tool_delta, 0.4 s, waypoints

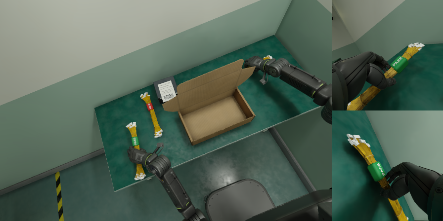R 330 968 639, 4 95 31, -72 -19 66, 28, tips 12 19 104, 18 61 105, 3 58 105, -11 52 102, -23 56 92. L -279 930 198, -27 86 43, 94 34 -9, 27, tips 14 -20 104, 17 -63 105, 4 -57 105, -11 -54 102, -23 -55 92. Base. Camera 1002, -13 91 39, 99 14 0

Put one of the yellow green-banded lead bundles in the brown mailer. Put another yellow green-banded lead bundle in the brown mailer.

R482457459511504484485t504531488i499483495m501489496r500501500l500500500 L520562447508527528486t502471489i500519495m500511496r500502499l500500500 B500499500
